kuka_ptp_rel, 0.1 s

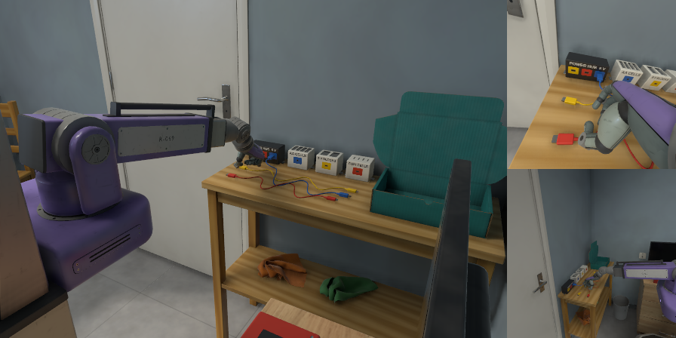R joints 4 79 49 18 -39 12, 701 24 42, 11 41 -91, 95 -30 -2, 11, tips 17 26 104, 18 69 105, 6 36 87, -8 31 78, -18 32 71. Torso joints 622. Base. Camera -327 -650 531, 79 49 -38, 52 -85 -1

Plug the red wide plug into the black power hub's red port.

PTP_REL {A1 0.68, A2 -0.07, A3 -1.6, A4 3.25, A5 -1.80, A6 -6.16}
GRIP(10.8)
